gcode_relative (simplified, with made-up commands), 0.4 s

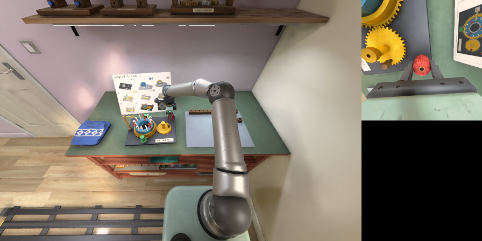R 617 226 52, 0 0 -100, 100 1 0, 42. Base. Head 0 50. Camera 9 150 723, 64 0 -77, 0 -100 0

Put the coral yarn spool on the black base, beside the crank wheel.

G91 G1 X0.4 Y-0.3 Z-1.9 A0.0 B0.0 C0.0 S53.1
